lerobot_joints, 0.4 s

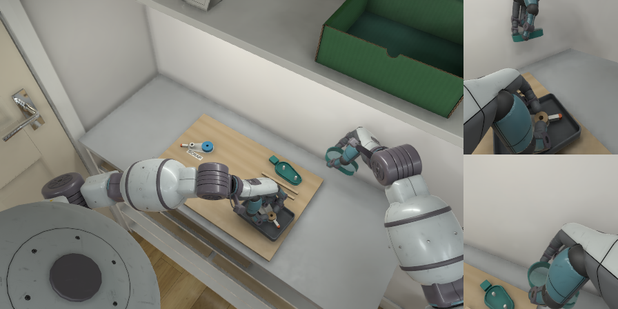R joints 74 67 -25 110 70 -65 56, 765 -374 158, 13 50 -86, 96 -26 -1, 32, tips 21 22 153, 22 93 154, 9 56 78. L joints 93 22 -69 117 49 -66 55, 592 -220 34, -18 -34 -92, -79 61 -7, 9, tips 24 -36 134, 26 -76 136, 9 -56 79. Torso joints 316. Base. Camera 87 -212 1008, 58 13 -81, 22 -97 0
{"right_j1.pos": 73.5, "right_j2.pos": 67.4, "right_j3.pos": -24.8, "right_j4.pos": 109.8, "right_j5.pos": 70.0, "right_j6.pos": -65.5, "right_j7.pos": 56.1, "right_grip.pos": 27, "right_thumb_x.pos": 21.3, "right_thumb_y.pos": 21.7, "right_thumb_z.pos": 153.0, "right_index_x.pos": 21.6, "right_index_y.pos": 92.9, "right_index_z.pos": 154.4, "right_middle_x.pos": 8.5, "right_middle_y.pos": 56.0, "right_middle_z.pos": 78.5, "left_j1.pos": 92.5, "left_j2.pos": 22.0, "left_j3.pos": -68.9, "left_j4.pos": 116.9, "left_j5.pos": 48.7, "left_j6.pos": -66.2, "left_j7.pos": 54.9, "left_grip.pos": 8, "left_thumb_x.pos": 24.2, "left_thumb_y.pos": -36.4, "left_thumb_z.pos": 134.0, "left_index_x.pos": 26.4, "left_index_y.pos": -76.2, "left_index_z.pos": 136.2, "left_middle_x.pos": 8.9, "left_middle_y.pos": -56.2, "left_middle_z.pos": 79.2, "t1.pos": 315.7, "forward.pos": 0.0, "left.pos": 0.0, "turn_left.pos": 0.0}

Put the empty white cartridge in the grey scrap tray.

{"right_j1.pos": 73.5, "right_j2.pos": 67.4, "right_j3.pos": -24.8, "right_j4.pos": 109.8, "right_j5.pos": 70.0, "right_j6.pos": -65.4, "right_j7.pos": 56.1, "right_grip.pos": 15, "right_thumb_x.pos": 23.4, "right_thumb_y.pos": 52.6, "right_thumb_z.pos": 146.1, "right_index_x.pos": 26.2, "right_index_y.pos": 61.7, "right_index_z.pos": 146.4, "right_middle_x.pos": 8.5, "right_middle_y.pos": 56.0, "right_middle_z.pos": 78.4, "left_j1.pos": 92.5, "left_j2.pos": 22.3, "left_j3.pos": -69.6, "left_j4.pos": 116.8, "left_j5.pos": 48.5, "left_j6.pos": -65.5, "left_j7.pos": 55.1, "left_grip.pos": 0, "left_thumb_x.pos": 25.2, "left_thumb_y.pos": -44.4, "left_thumb_z.pos": 130.5, "left_index_x.pos": 27.9, "left_index_y.pos": -68.2, "left_index_z.pos": 132.2, "left_middle_x.pos": 8.9, "left_middle_y.pos": -56.2, "left_middle_z.pos": 79.1, "t1.pos": 316.3, "forward.pos": -0.1, "left.pos": -0.1, "turn_left.pos": 0.0}
